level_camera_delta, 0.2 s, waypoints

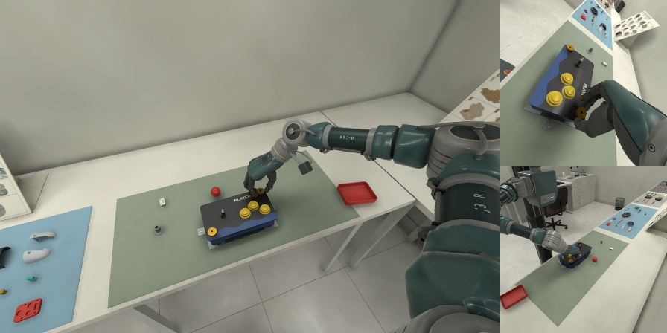R 32 543 421, 1 100 -1, -98 1 -20, 21, tips 15 28 124, 24 65 126, 6 65 126, -10 40 66, -22 39 60. Base. Head -20 46. Camera 607, 0 72 70, 100 0 0

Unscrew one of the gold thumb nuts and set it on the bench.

R499499499501510501483t500504500i500494500m500499500r500500500l500500500 B500500500
